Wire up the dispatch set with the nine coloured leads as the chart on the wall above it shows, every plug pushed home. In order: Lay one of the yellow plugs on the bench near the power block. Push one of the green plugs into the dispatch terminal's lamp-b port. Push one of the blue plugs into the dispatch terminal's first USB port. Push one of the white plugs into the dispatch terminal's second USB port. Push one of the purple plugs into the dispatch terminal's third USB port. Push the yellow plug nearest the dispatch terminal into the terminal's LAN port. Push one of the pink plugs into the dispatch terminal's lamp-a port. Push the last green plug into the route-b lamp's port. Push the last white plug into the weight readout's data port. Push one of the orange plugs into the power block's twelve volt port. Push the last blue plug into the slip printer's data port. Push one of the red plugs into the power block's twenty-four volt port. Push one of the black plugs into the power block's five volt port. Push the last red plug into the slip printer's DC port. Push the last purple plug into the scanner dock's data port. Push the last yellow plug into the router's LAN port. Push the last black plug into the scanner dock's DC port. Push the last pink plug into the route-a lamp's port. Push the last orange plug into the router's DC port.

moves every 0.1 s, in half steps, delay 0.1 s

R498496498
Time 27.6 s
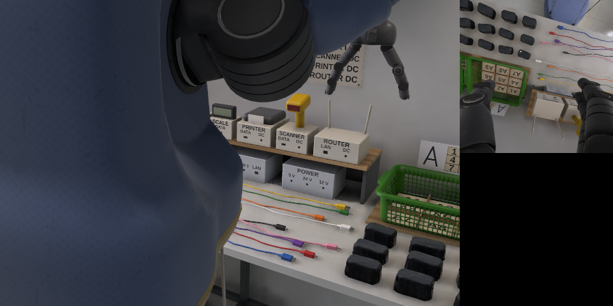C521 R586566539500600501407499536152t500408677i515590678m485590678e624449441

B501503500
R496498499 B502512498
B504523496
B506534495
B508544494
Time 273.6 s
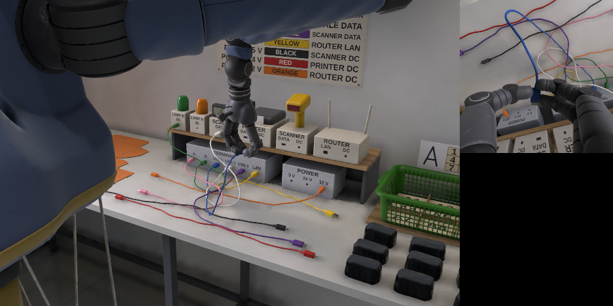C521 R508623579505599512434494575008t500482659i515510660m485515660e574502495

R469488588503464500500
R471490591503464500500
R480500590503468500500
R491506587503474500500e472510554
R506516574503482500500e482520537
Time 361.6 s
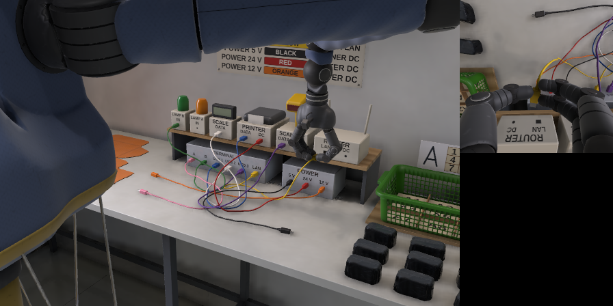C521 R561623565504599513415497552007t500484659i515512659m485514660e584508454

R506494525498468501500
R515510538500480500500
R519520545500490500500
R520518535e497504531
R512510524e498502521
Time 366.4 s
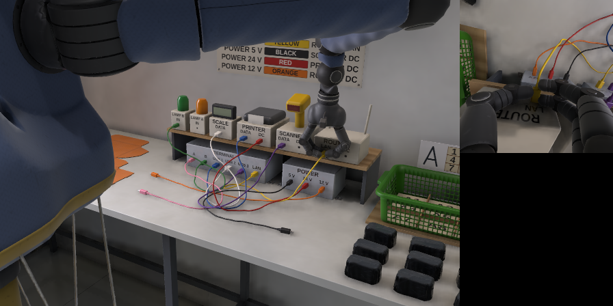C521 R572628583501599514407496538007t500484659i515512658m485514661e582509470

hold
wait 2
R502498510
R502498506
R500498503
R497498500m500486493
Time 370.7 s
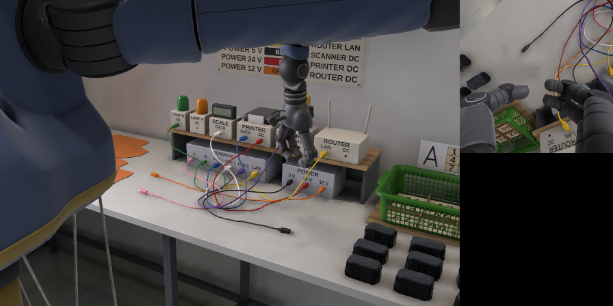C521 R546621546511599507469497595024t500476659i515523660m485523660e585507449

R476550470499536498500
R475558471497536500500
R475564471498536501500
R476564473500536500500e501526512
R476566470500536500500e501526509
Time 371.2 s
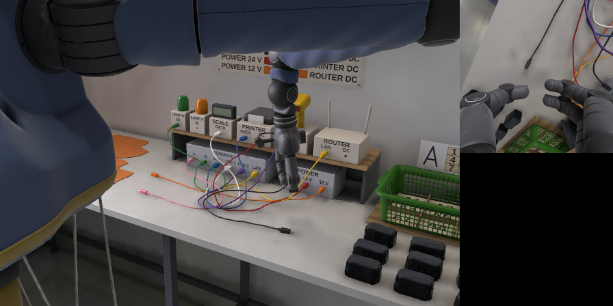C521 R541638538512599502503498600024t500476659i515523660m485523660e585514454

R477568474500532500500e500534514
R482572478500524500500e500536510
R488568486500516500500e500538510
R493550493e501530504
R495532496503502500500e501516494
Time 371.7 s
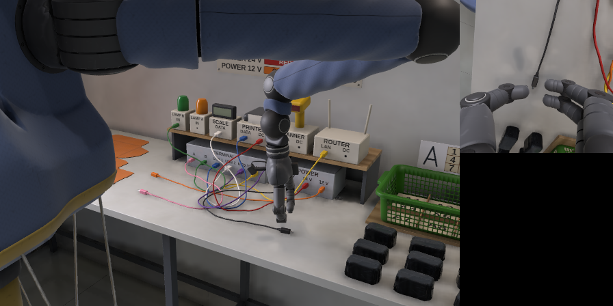C521 R537656534512599498523499597024t500476659i515523660m485523660e584523459

R499514498
R498506497
R496502498500500500500
hold
hold
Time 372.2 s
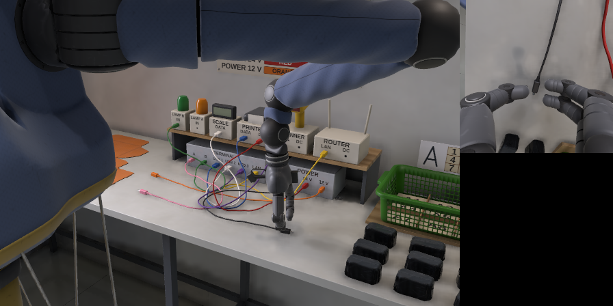C521 R537659534512599499523498597024t500476659i515523660m485523660e584524459

hold
R497508500
R496520501
R496524501
R496520501
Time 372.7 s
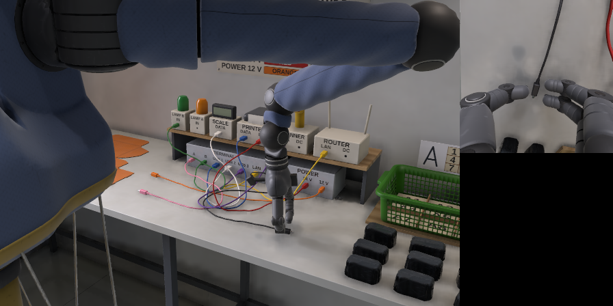C521 R537663534512599499523498597024t500476659i515523660m485523660e584526460

R496516498
R496510498
R497506500
R497502500
hold
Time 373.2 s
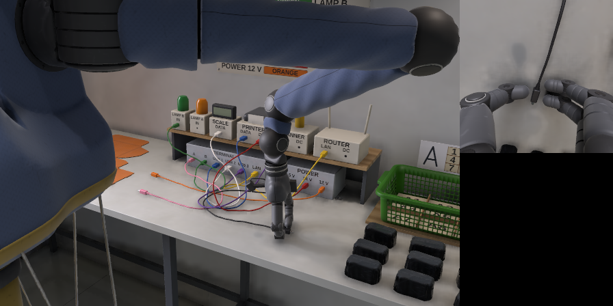C521 R537666534512599500523498597024t500476659i515522659m485523660e584527461

Ri500501501
Rt500499500i500501502
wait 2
R498500497
R498498497499502498500t500505500i500497502m500496500
Ri500496501m500495500
Rt500505500i500495500m500495500
R498500497500500500500t500504500i500495500m500495500
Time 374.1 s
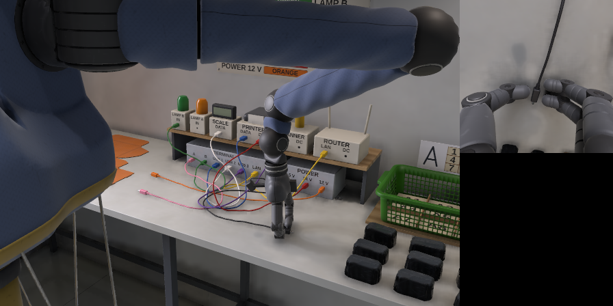C521 R537666534512599499524498597017t500480659i515520660m485519660e584527461

Rt500503500i500495500m500495500
Rt500503500i500496501m500495500
Rt500504500i500496501m500495500
Rt500499500i500496501m500499500
Rt500502498i500498499m500497498
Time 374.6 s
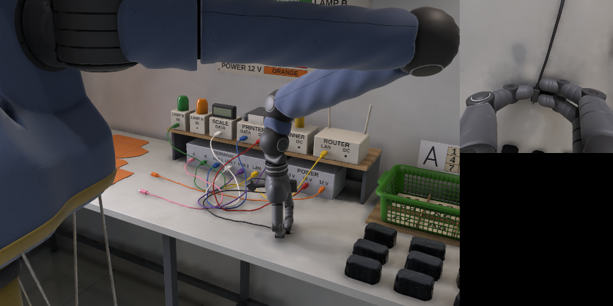C521 R537666534512599500524497597008t500483659i515514660m485513661e584527461

Rt500508495i500494497m500493496
Rt500514492i500491495m500489494
Rt500514492i500490495m500488494
hold
hold
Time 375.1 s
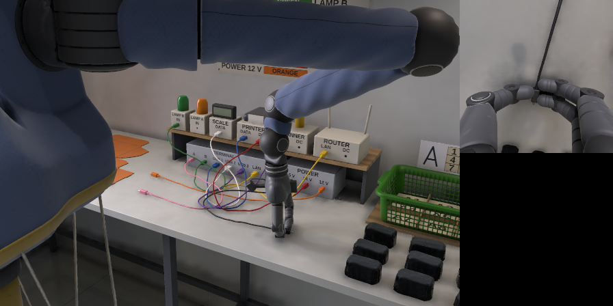C521 R537666534512599499524498597005t500484658i515512659m485512660e584527461

hold
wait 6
R497488500
R496474501
R492454503e504476492
R491436504500498500500
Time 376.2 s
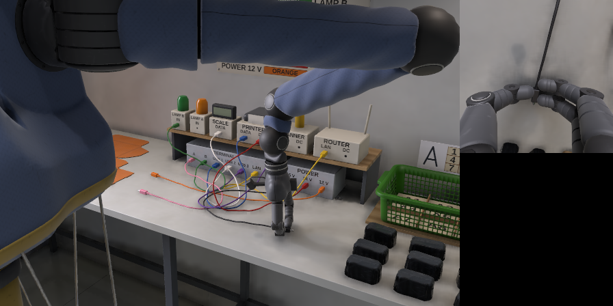C521 R536663534512599500524497597005t500484658i515512659m485512660e584525460

R492416510500494500500
R497402517499486498500
R501408526499476498500e499458496
R503424535500468500500e499462496
R504430541500464500500e499466498
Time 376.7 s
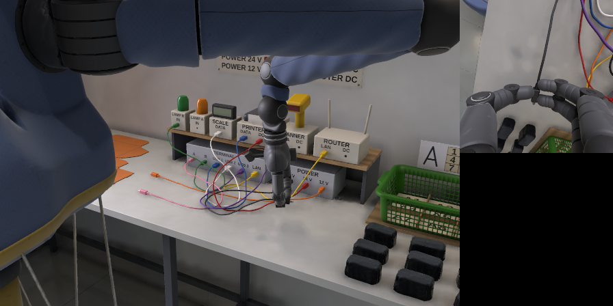C521 R536641539512599502511496599005t500484658i515512659m485512660e584514458

R506430540500464500500
R503430539502464499500
R504436537502464499500
R505442538502464499500
R503456539500464500500
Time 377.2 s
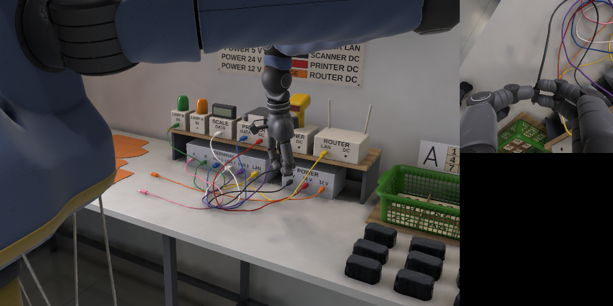C521 R538623549511599508477495597005t500484658i515512659m485512660e584507458

R503474539500464500500
R505488538503464500500e498496504
R504496537503464500500e500496500
R505496538503464500500
R504496537503464500500
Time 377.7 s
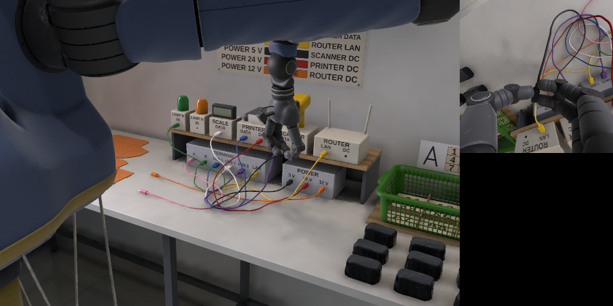C521 R540619560507599512445494584005t500484658i515512659m485512660e583505461

R505496538503464500500
R505498538501464502500
R505498538501466502500
R504498537503464500500e498498514
R505500538503464500500
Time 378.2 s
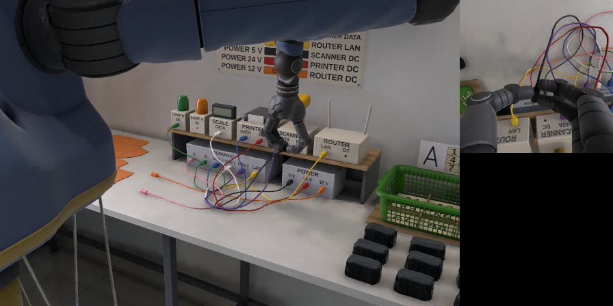C521 R542619571502599514421493561005t500484658i515512659m485512660e583505465

R509508545503468500500
R516520550501476502500
R521526551501486502500
R525526549502494499500
R519520533e496510525
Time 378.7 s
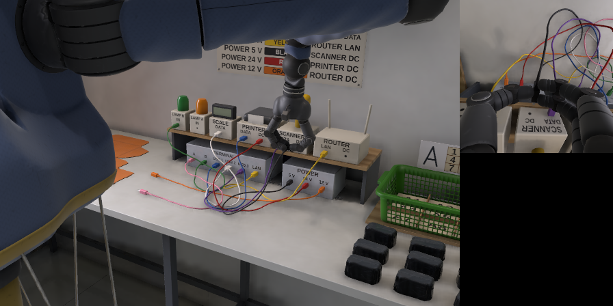C521 R546624584497599515409491541005t500484658i515511659m485512660e581507475

R511510522e498504514
R504504509e499504508
R501500504
hold
hold
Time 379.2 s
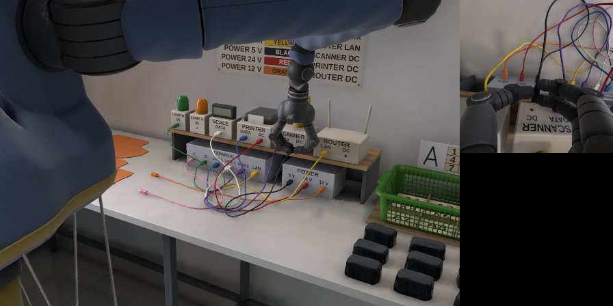C521 R549627589498599516409492541005t500484658i515511659m485512660e581507477

hold
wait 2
R502496503
R506496508502502499500
R505496511503504500500
R505496511503504500500
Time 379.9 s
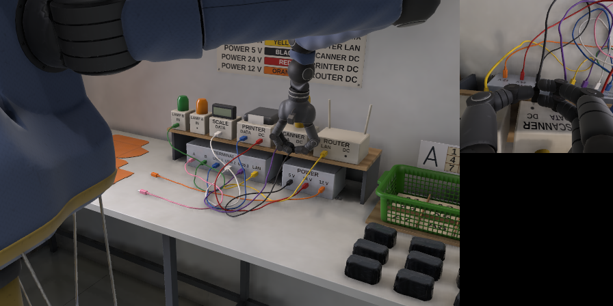C521 R550627590498599516410492542005t500484658i515511659m485512660e581508478

R504498509
R502502506
R499502506
R499502506
hold
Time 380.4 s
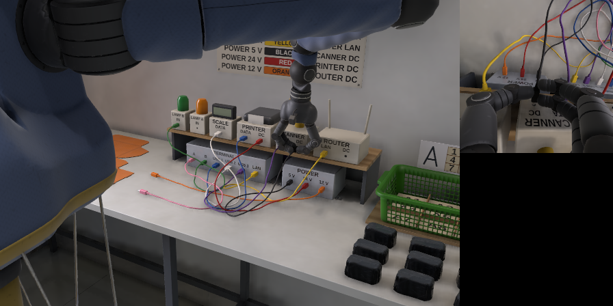C521 R551628593498598517410491543005t500484658i515511659m485512660e580509479

R500498503
R501496504
hold
hold
hold
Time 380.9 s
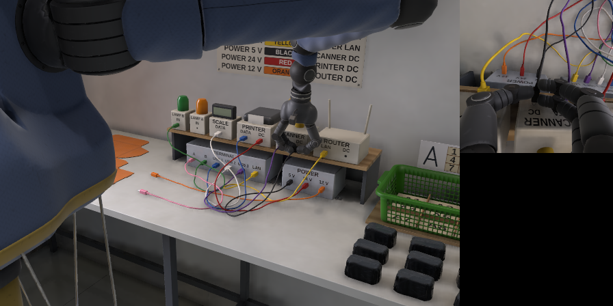C521 R552628593498598517410491543005t500485658i515512659m485512660e580509480

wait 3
R502496506
R505496511
R506496513
R506496513
R506496513
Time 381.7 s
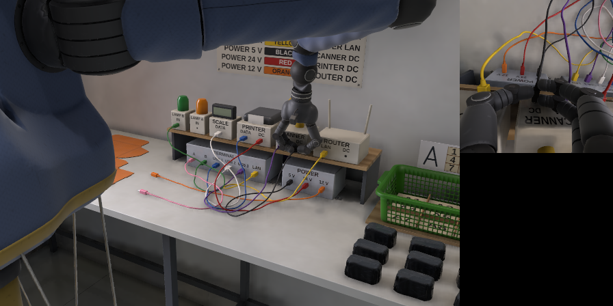C521 R553628594498598517410491543005t500485658i515511659m485513660e580509481

R504496509
R503496508
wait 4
R501496504
R497496500
Rt500509494i500495497m500493496
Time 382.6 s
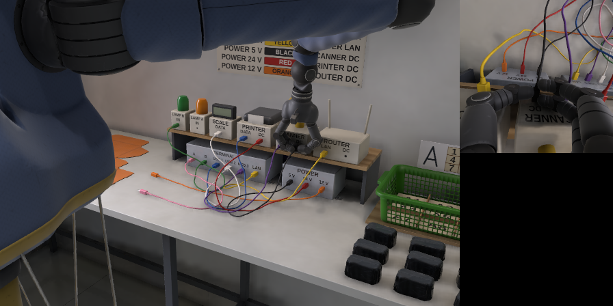C521 R553628595498598517410491543005t500485658i515511659m485513660e580509481

Rt500500499i500503500m500501499
Rt500494501i500509501m500507500
Rt500493501i500509501m500508500
Rt500493501i500508502m500508501
Rt500497500i500503501m500507501
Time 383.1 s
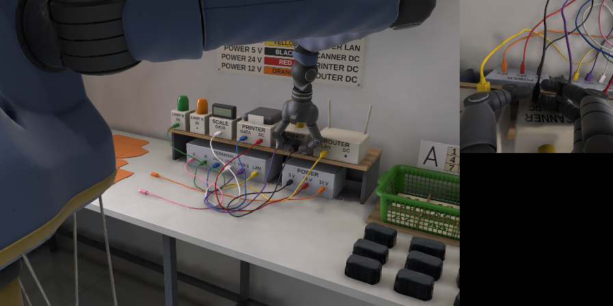C521 R553628595498598517410491543018t500479659i515519660m485518659e580509481

hold
R498494497t500501500
R493480490t500501500
R486466480m500499500e501484487
R476460466m500498500
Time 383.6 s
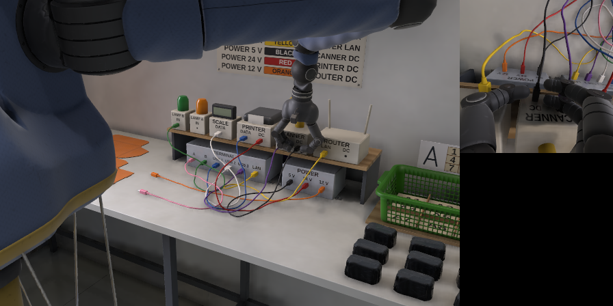C521 R552626594498598517410491543023t500478659i515521660m485524660e580507478

R471466455m500497500
R474474460
R482484474
R488490486
R493494493
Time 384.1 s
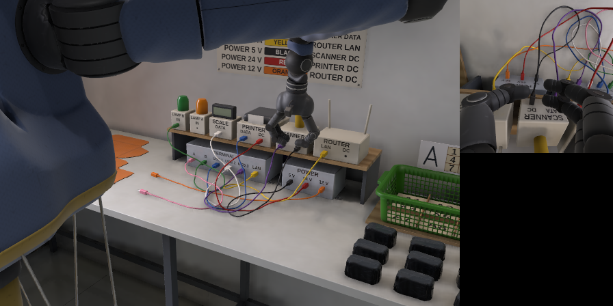C521 R547619585499598518410491543021t500478659i515521660m485521660e582505471

hold
hold
R483494483
R464492466500496500500t500498500i500501500m500502500
R438492468499484498500e500496497
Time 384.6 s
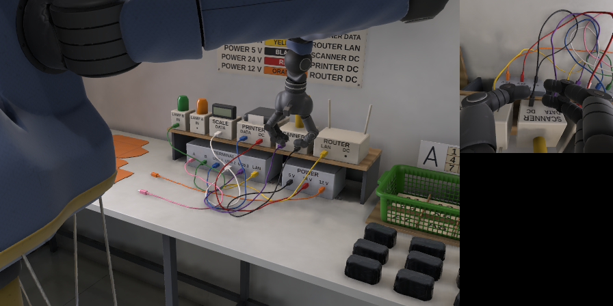C521 R544619582498598517410491543021t500478659i515521660m485521660e582505469

R417494480499474498500e495488518
R407498497499466498500
R406500510497464500500
R408498516497462500500
R410498514498462501500e483494559
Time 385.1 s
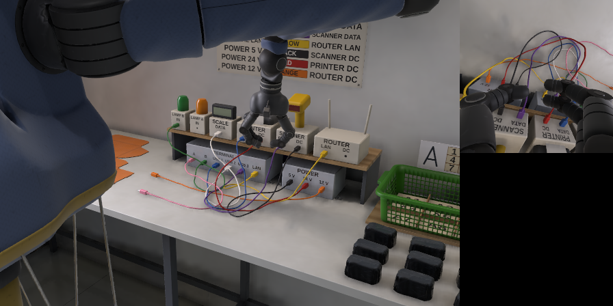C521 R522618580496599515402493517024t500476659i515522660m485523660e579503481

R409498513498462501500e481492560
R407498514500462500500e479494561
R406498512499462498500
R407498514499464498500
R408500516500464500500
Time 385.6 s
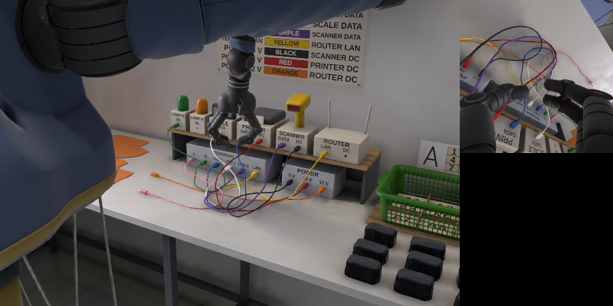C521 R498619584492599512402494481024t500476659i515522660m485523660e572500500

R410504514500462500500e468496566
R407516514500462500500
R406528512500462500500
R406540512500462500500
R407546514502462499500e452524578
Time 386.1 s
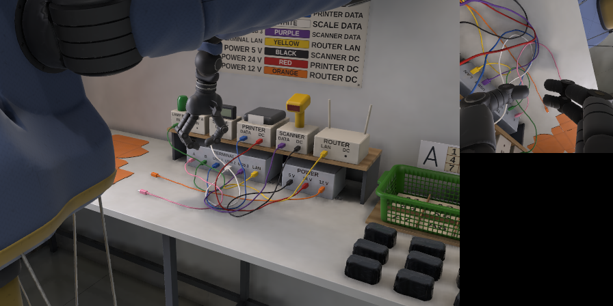C521 R473624588489599508415495448024t500476659i515522660m485523660e561502521

R410550514502464499500
R410548514502464499500
R408550511502462499500
R408552511502462499500e437534574
R412554513502464499500
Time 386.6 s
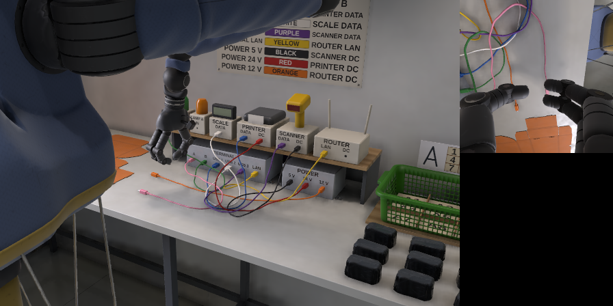C521 R449638592489599505438497422024t500476659i515522660m485523660e543510544

R416556513502468499500
R437564508502476499500
R460564506503484500500
R478554501501490502500e482538515
R492534499e492522506
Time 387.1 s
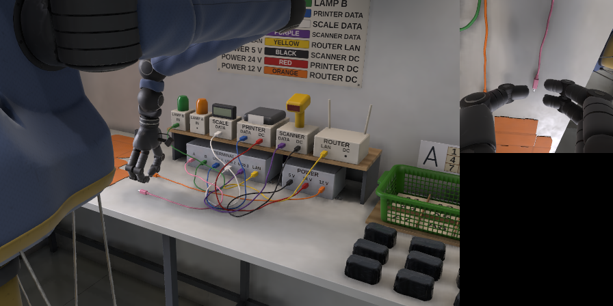C521 R432655594489599502458497409024t500476659i515522660m485523660e530522556

R496516498e500516503
R497506500
R497502500
hold
hold
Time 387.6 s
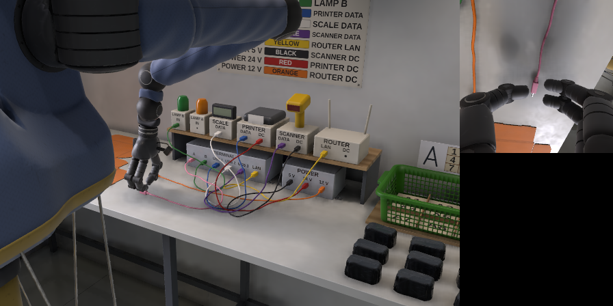C521 R432659594488599502459497409024t500476659i515522660m485523660e530523556

R498510501
R500522503502498499500
R501524502
R499520498
R497516500
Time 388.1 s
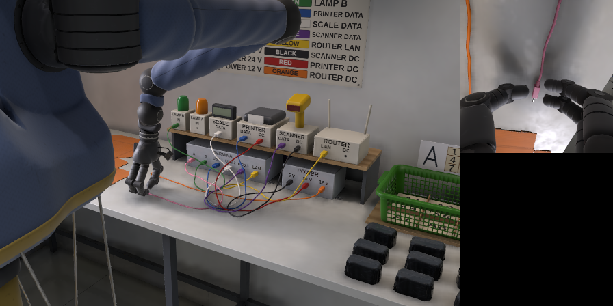C521 R432664595488599503460498408024t500476659i515522660m485523660e529527556

R497512500
R497508500
hold
R499504498
Ri500501501
hold
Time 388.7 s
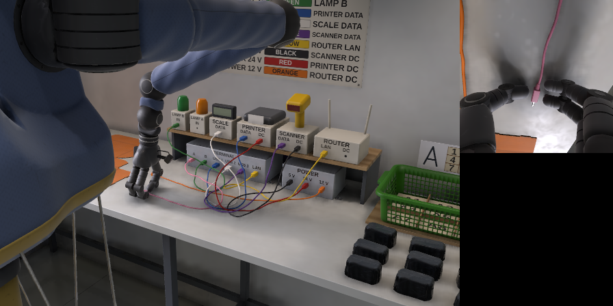C521 R432666595489599503460498409024t500476658i515522659m485523660e529529556

Ri500501502
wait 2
R498502501
Rt500504500i500498502m500496500
R497500500t500505500i500496501m500495500
Rm500495500
Rt500503500i500496501m500495500
Rt500503500i500496501m500495500
